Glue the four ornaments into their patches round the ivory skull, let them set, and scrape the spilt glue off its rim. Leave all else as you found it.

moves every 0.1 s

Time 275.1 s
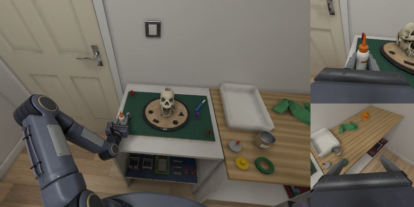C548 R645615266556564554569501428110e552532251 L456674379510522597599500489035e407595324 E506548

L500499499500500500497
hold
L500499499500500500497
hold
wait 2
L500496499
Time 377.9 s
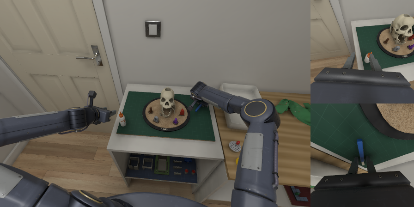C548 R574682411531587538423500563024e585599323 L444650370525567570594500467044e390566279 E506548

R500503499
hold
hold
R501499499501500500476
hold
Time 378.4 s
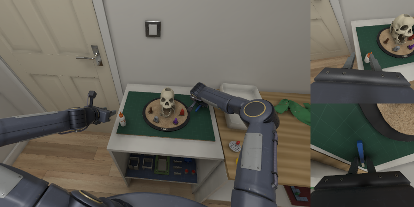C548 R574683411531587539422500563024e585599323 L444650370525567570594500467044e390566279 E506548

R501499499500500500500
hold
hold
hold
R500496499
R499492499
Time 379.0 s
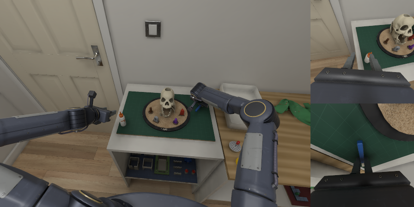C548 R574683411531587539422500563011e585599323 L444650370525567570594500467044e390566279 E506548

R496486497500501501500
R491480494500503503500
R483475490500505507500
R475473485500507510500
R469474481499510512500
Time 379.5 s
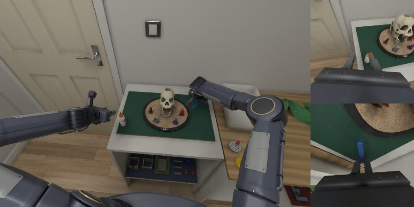C548 R568673408527589537426494567011e586591321 L444650370525567570594500467044e390566279 E506548

R464475478499512513500
R461477476498513514500
R461481474497512514500
R462484473497512513500
R460486473497513513500
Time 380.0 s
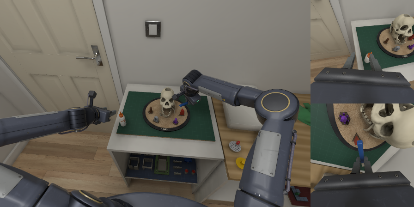C548 R546660394510595529449480584011e586582317 L444650370525567570594500467044e390566279 E506548

R459490472495514513500
R460493472494514513500
R459498473494513513500
R458502473494514512500
R457506474493514512500
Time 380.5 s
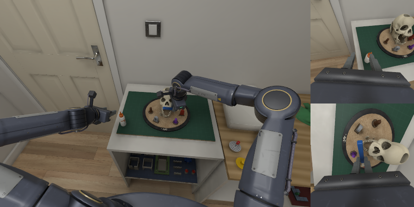C548 R525658381495598519475480595011e582579317 L444650371525567570594500467044e390566279 E506548

R457510476492514512500
R458515480492514511500
R459519483492513509500
R465519487492512508500
R471518491493510507500
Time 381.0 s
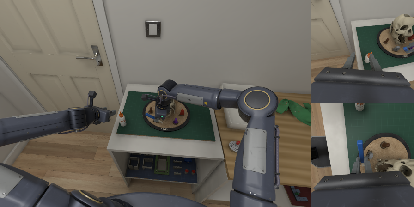C548 R500667369479597506506495600011e575586323 L444650371525567570594500467044e390566279 E506548

R481512494496506504500
R489508496498503502500
R496503498499502501500
R500500499
hold
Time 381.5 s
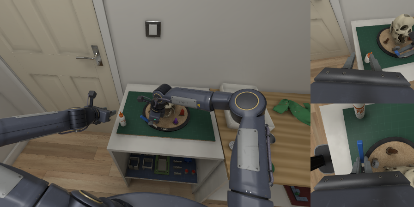C548 R494671367475597503513500599011e571589325 L444650370525567570594500467044e390566279 E506548

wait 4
R502499499
hold
hold
hold
R507505498500499501500
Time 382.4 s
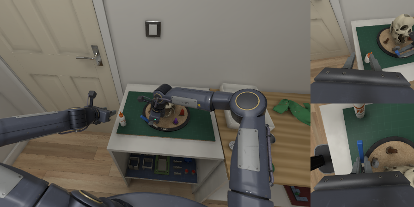C548 R495671367475597503513500599011e572589325 L444650371525567570594500467044e390566279 E506548

R513510496
R518508495
R521502494
R525503494499500500500
R524503495
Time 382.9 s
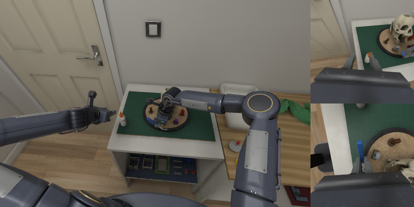C548 R504673366472596503512500599011e580589323 L445650371525567570594500467044e390566279 E506548

R526503497
R525503499
R517503499
hold
hold
hold
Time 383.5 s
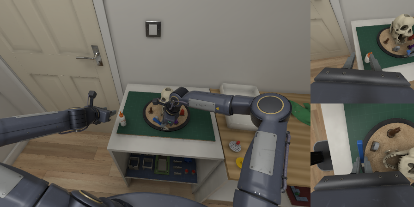C548 R510673365472596503512500599011e586589320 L445650371525567570594500467044e390566279 E506548

R505499499
R503496499
R486493500500500499500
R469493501
R461498505
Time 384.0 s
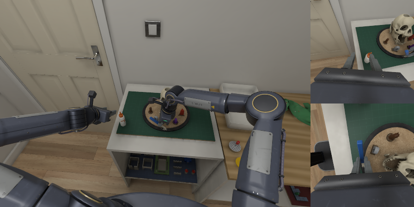C548 R504671366474596503512501599011e580588322 L444650371525567570594500467044e390565279 E506548

R466502507
R484505503
R505506496
R518504493
R522502494
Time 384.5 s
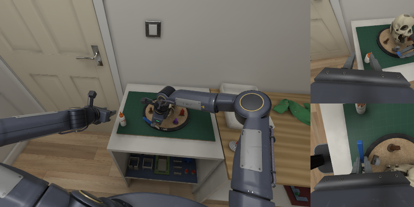C548 R497673367473596503512500599011e576590324 L445650370525567570594500467044e390565279 E506548

R524502495
R524502496
R524502497
R524502498
R517499499
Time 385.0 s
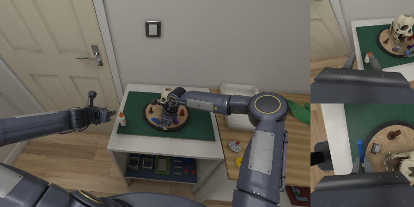C548 R509673365472596503512500599011e585589321 L445650371525567570594500467044e390566279 E506548

R506495499
R486493500
R470494502
R463497505
R464499507
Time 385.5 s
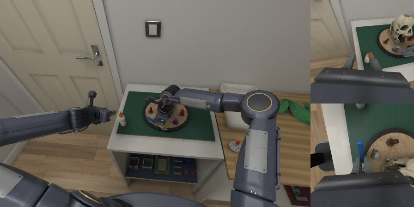C548 R502671366474596503512501599011e577589323 L444650371525567570594500467044e390565279 E506548

R478500505
hold
hold
hold
hold
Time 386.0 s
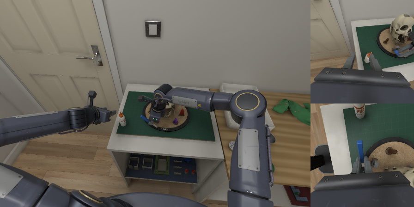C548 R494671368474596503512500599011e572590325 L444650370525567570594500467044e390565279 E506548

R506504497
R513509494
R518507493
R521502493
R524503494
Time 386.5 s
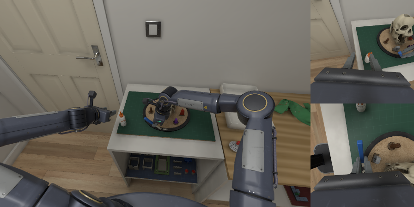C548 R499673366473596503512500599011e578590323 L445650371525567570594500467044e390566279 E506548

R525503496
R526503497
R525503498
R517503499
R509503499
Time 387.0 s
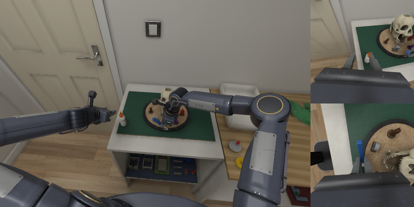C548 R510673365472596503512500599011e586589320 L445650371525567570594500467044e390566279 E506548

hold
hold
R505499499500501499500
R503496500
R487493501
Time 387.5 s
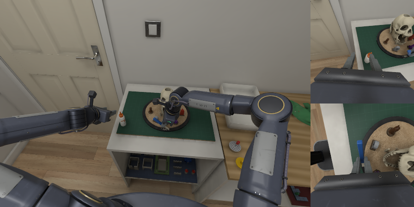C548 R511673365473596503512500599011e586588320 L444650371525567570594500467044e390566279 E506548

R469493501
R461497504
R465502507
R485506503
R505507497
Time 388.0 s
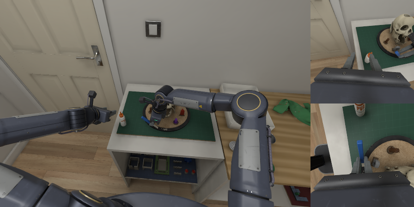C548 R496673367474596503512500599011e574591325 L445650370525567570594500467044e390565279 E506548

R518504494
R523503493
R524503494
R525503495
R527503497
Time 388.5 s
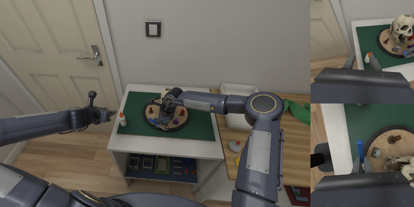C548 R505673365472596504512500599011e582589322 L445650371525567570594500467044e390566279 E506548

R525502498
R517499498
R506495499
R487493500
R470494502
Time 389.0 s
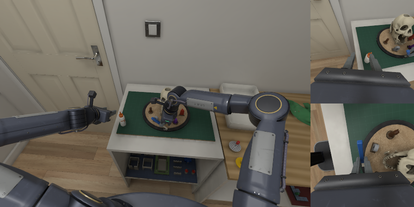C548 R508672365473596503513500599011e584588321 L444650371525567570594500467044e390565279 E506548

R462497505
R465499507
R478499505
hold
hold
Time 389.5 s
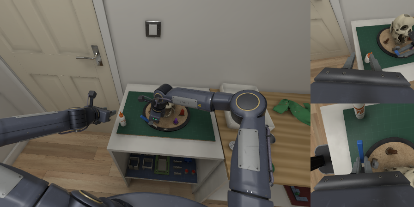C548 R494671368473596503512500599011e573591325 L445650370525567570594500467044e390565279 E506548

hold
hold
R507505497
R513510495
R518507494
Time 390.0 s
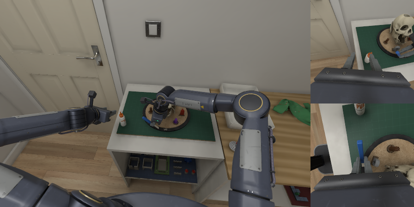C548 R497673367473596503512500599011e575591325 L444650371525567570594500467044e390566279 E506548

R522503493
R525503494
R525504495
R525503497
R525503498
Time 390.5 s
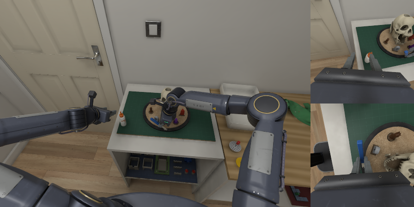C548 R508673365472596503512500599011e584590321 L445650371525567570594500467044e390566279 E506548

R517503499
hold
hold
hold
R505499499
R503496499
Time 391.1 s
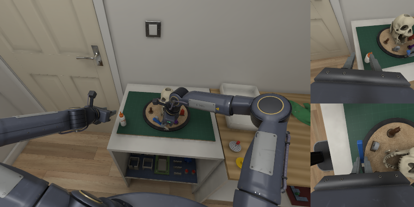C548 R511673365473596503512500599011e586589320 L445650371525567570594500467044e390566279 E506548

R487493500
R470493501
R462498504
R464502507
R484505503
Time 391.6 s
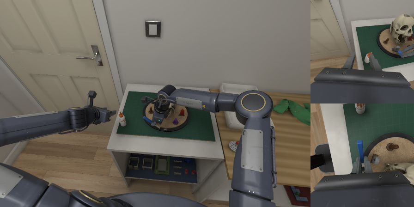C548 R496672367473596503512501599011e574591325 L444650371525567570594500467044e390565279 E506548

R506507497
R517505494
R522503493
R525503494
R526503495
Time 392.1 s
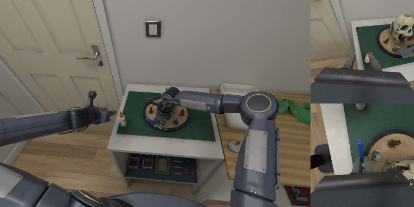C548 R502673366472596504513500599011e581590323 L445650371525567570594500467044e390566279 E506548

R527503496
R525502498
R517499499
R507495500
R487493500
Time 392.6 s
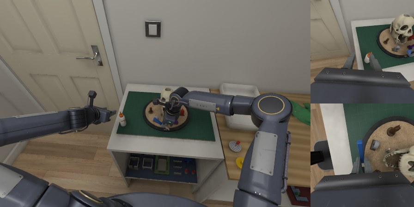C548 R511673365473596503513500599011e586589320 L444650371525567570594500467044e390566279 E506548

R469493501
R462497505
R464500508
R479500505
hold
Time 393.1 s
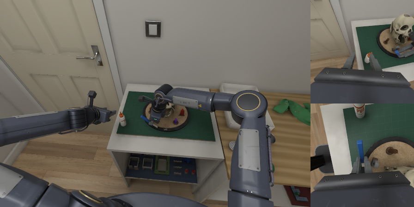C548 R494671368474596503512501599011e573591325 L445650370525567570594500467044e390565279 E506548

R501499499
hold
hold
R505498497501499505500
R510497496501497509500
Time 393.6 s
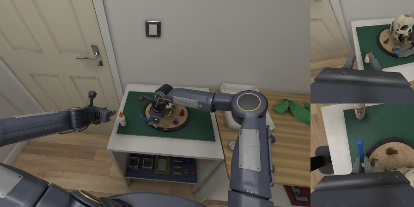C548 R495671367471596503512500599011e575591325 L445650370525567570594500467044e390566279 E506548

R512497496501497511500
R511497496501498510500
R512502495501499506500
R514507494500499502500
R516506495
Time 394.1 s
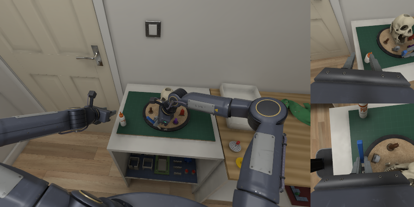C548 R501672366458591504508500600011e588595321 L444650371525567570594500467044e390566279 E506548

R517503496
R520503497
R520503497
R521503498
R520502499
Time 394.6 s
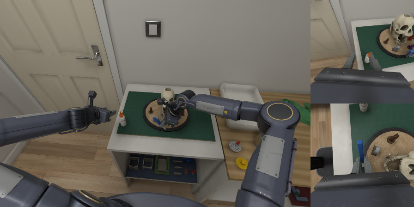C548 R508672365456590503508500600011e595595318 L445650371525567570594500467044e390566279 E506548

R514499499
R505496499
R489493500
R475494501
R468497503
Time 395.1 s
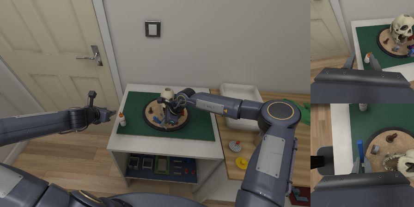C548 R507670365458591503508501600011e592594319 L444650371525567570594500467044e390565279 E506548

R470499505
R482499503
R494499500
hold
hold
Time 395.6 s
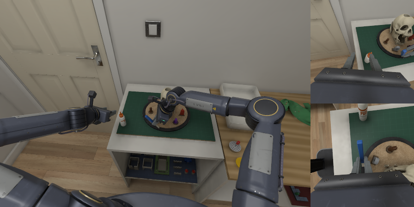C548 R499670366458591503508500600011e585595322 L444650371525567570594500467044e390566279 E506548

hold
R502497500501500500500
R504493501501499499500
R510487505503498497500
R517483509505496494500
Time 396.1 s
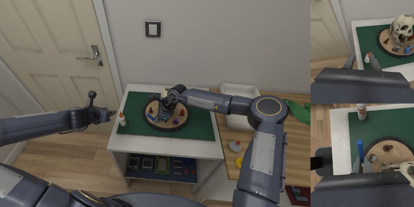C548 R502666368461592505506497600011e586592321 L444650370525567570594500467044e390566279 E506548

R527480515508493491500
R536479519509491488500
R542484520509489486500
R545489520509487485500
R548494521508486484500
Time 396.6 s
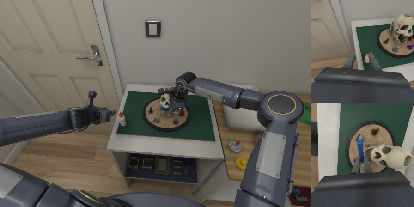C548 R523658379482597515482481597011e588585317 L444650371525567570594500467044e390566279 E506548

R549498521507485484500
R549504521506485484500
R547508520505485484500
R546511521504485484500
R544514522504485484500
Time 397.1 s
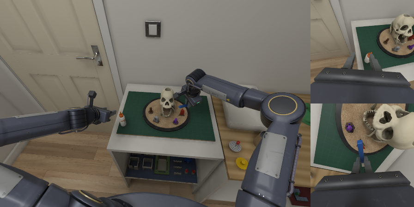C548 R546661391504597522453482586011e590585317 L444650371525567570594500467044e390566279 E506548

R542517524504485484500
R541518526504486484500
R538519527504487485500
R534520527504487486500
R527521523504489488500
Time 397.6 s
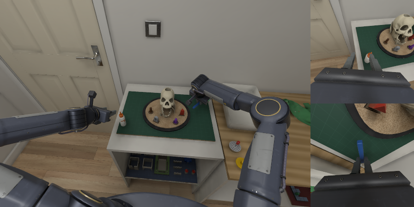C548 R570673407526591533427496568011e588593320 L444650370525567570594500467044e390566279 E506548

R521521518503492491500
R512519511502495494500
R505516505
R501512501
R500508499501500500500
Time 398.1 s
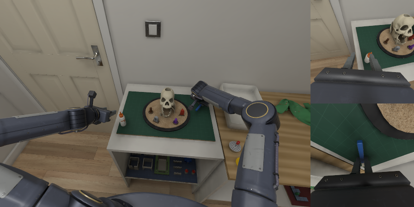C548 R574682411530588537422500563011e586600323 L444650370525567570594500467044e390565279 E506548

R500504499
hold
R501500499
hold
hold
R500499499500500500517
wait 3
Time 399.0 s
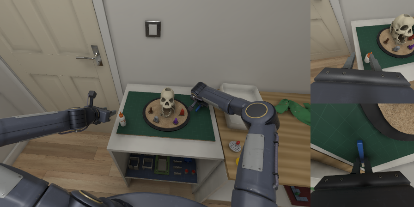C548 R574683411530587538422500563015e586601323 L444650370525567570594500467044e390566279 E506548

hold
hold
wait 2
R500496498
R500490498
R500481497
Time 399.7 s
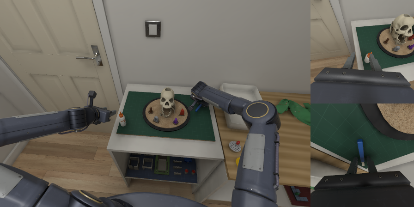C548 R574681411530587538422500563028e587600323 L444650370525567570594500467044e390566279 E506548

R500473496500500500522
R500465492
R499458489
R499455485
R499456483
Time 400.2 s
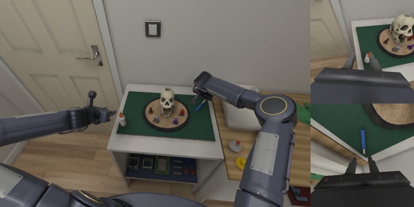C548 R574664407530587538422500563034e590587317 L444650370525567570594500467044e390566279 E506548

R499459483
R499466485
R499477490
R500486494
R500494497
